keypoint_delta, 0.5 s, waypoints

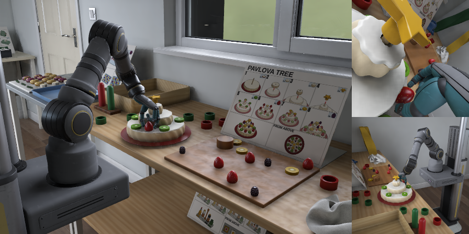R -104 444 1222, -8 98 -16, 88 0 -47, 23, tips 12 14 105, 12 64 105, 5 36 62. Base. Camera 515, 0 32 95, 100 1 0

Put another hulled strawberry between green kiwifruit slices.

R531460467497501512501501500t500497500i500503500m500500500 B500500500
